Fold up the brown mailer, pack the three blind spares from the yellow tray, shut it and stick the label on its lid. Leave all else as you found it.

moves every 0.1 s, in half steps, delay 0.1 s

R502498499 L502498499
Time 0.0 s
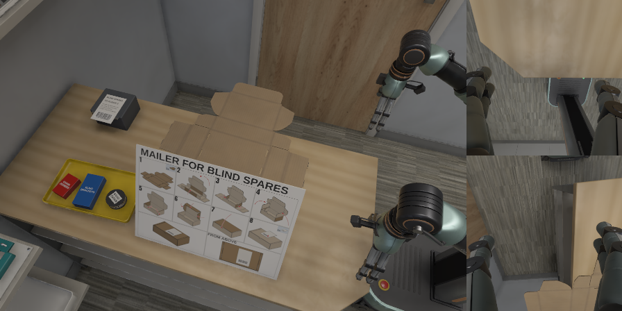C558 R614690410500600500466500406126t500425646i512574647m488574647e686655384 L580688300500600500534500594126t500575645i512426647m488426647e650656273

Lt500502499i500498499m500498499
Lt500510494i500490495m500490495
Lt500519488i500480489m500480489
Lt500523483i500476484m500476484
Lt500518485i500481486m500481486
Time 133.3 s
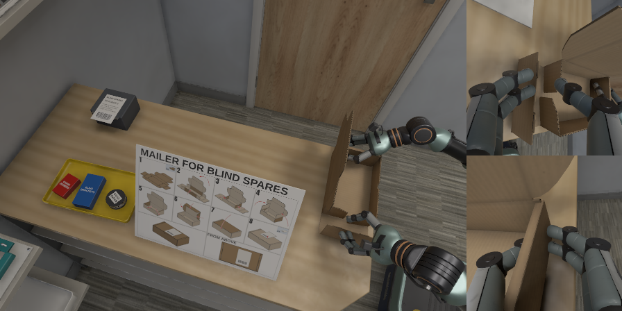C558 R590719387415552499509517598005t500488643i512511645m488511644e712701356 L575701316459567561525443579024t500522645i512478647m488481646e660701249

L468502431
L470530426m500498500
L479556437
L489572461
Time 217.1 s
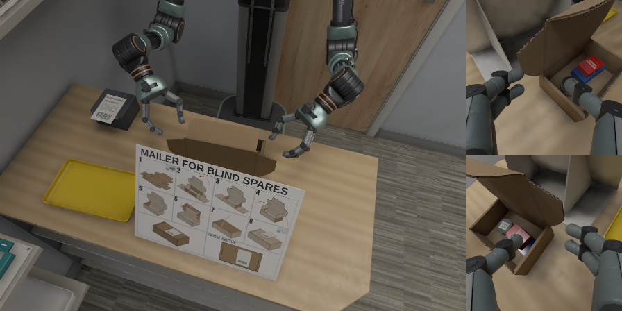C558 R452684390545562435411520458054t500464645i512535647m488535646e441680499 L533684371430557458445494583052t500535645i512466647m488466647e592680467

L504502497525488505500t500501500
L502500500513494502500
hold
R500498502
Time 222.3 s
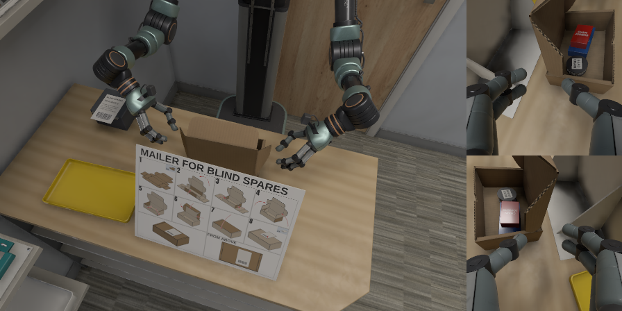C558 R450687383561561450456474414045t500469646i512531647m488531647e437671487 L532687363423562483500526597044t500531645i512470647m488469646e589670450

hold
hold
R500500502500500500500
hold
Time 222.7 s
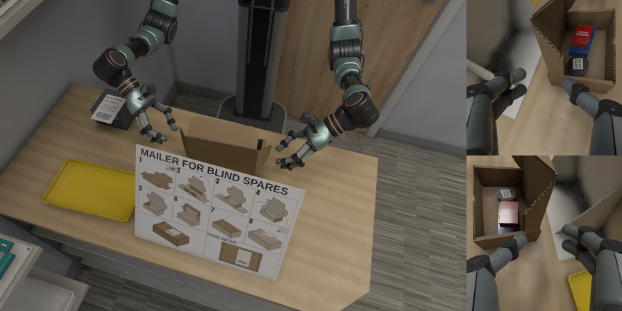C558 R450686384561561450456473414045t500469646i512531647m488531647e437671487 L533686364423562483500527596044t500531645i512469647m488469646e589670450

R500498500 L501502496
hold
hold
hold
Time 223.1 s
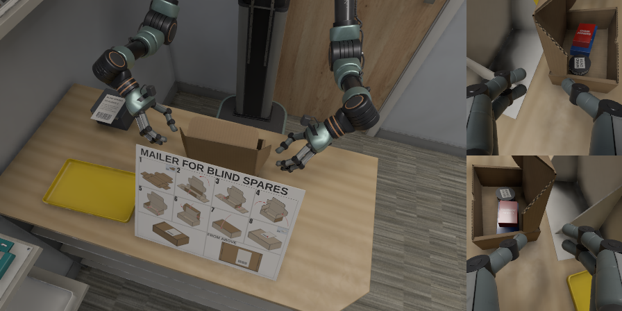C558 R450686384561561450456473414045t500469646i512531647m488531647e436671487 L533687363423562483500527596044t500531645i512469647m488469646e589670450

hold
R512498488498496500500m500499500 L481496497500504502500t500499500i500501500m500501500
R526496475496490501500i500499500 L462492493498510502500t500497500i500503500m500502500
R538496475494486499500 L453492497496514503500t500499500i500501500m500500501
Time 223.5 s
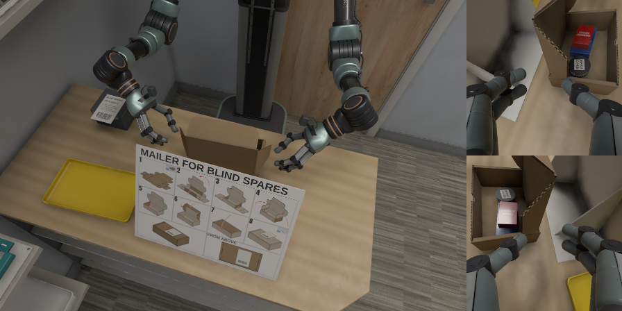C558 R452686382562561450458472414044t500469646i512531647m488531647e437671486 L530686363422561484502527596044t500531645i512470647m488470646e588669449

R540498484494486499500t500501500m500499500 L456496506494516503500m500501500
R543498492494486499500t500505499i500497499m500496499 L458498514492516503500i500501500
R542498496492486501500t500501500i500499500m500499500 L460500516492514503500i500501500
R540502499490486502500t500504499i500497499m500496499 L464502517491512504500t500496499i500503499m500503499
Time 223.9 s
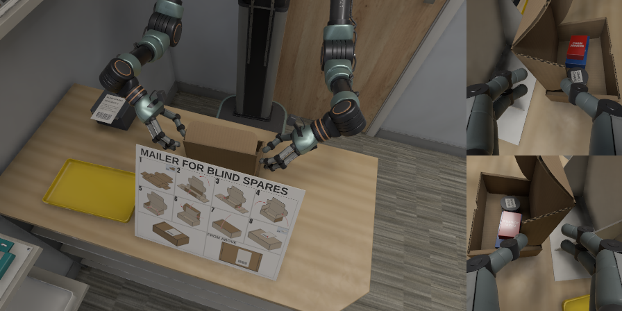C558 R461686378567559455469467411040t500471645i512529646m488528646e443669480 L520686364420559491513532594042t500530645i512470646m488471647e580667447

R539502501488486500500t500505499i500496500m500496499 L467502518489512504500t500493498i500505499m500504499
R550506505484484501500 L458506526485516505500t500493499
R558506507480480504500 L451506531481520506500i500505502
R545512512477480510500t500504499i500501504m500496500 L463510533474522501500t500494499m500502500
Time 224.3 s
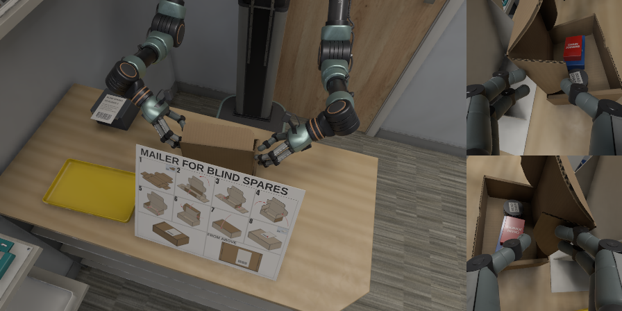C558 R468687379571555455478457412031t500475644i512523644m488525646e447671481 L515687368417555492519542589035t500526645i512473645m488474646e578670450

R516510521474482515500t500497501i500504503m500502501 L495510527469520500500t500496499i500504500m500503500
R504506520482488512500i500503501 L501506518480512500500t500495499i500505500m500504500
Rm500505501
Ri500501500m500504501 Lt500499500i500503500m500501500
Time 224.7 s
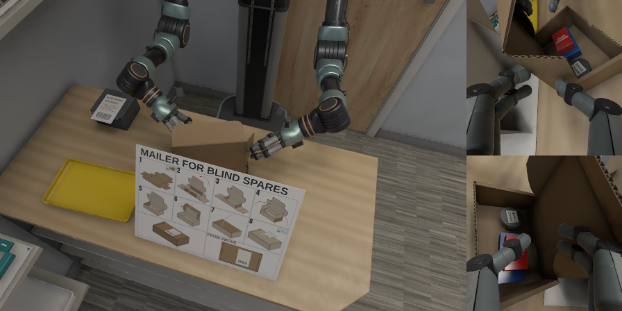C558 R470689382570554454489445417035t500473645i512526647m488525646e448674485 L514689371416554491527555579026t500521644i512477646m488478646e578673453

Rm500504501 L500498500500500500500t500504501i500499500m500497500
R500498502t500499500i500501500m500505501 L500498502t500506502i500498501m500497501
R501504508492496503500t500497500i500503500m500507501 L502504510492504499500t500509502i500492501m500493501
R505512517479488510500t500500501i500499500m500504500 L504510520478512500500t500506501i500495501m500498501
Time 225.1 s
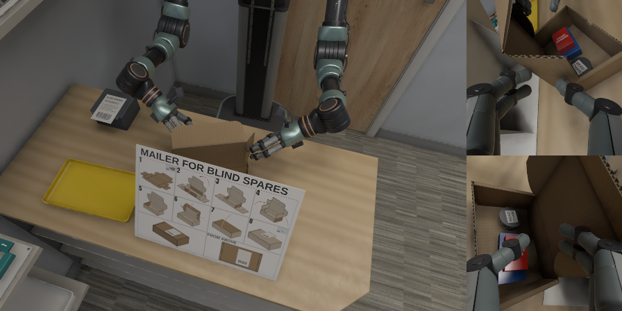C558 R470689382570554454489445417038t500472645i512527647m488527647e448674484 L514689371416554491527555579031t500525645i512476646m488475646e578673453

R507516525472484513500t500501500i500499500m500502500 L505516526467518500500t500503500i500496501
R507516525470482516500m500499500 L505518526465518498500t500499500
R506520523470482516500 L507522527465518498500i500502500
R505524526470482516500t500499500i500501500m500498500 L509524527465518498500t500499500m500499500
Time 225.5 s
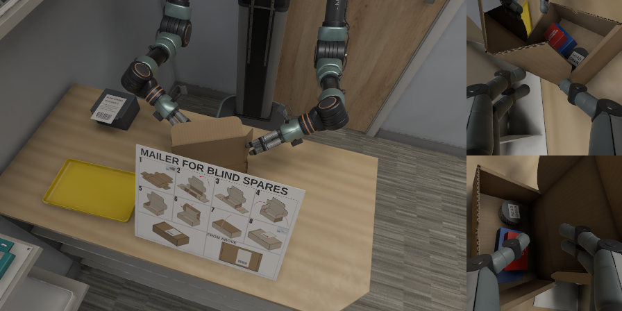C558 R471693387570552452506427432038t500472645i512527647m488530647e449678491 L515693377415552489537573558039t500528646i512469647m488474647e580677460

R502522524475484519500t500499500 L510520521468516494500t500501500i500503500
R499512518482484524500 L509512515473516487500
R498502511493486530500t500498500i500502500m500500499 L508504509480514477500t500502500i500502500m500498500
R495496505502488534500t500499500i500501500 L507496503486512470500t500501500i500501499m500499500
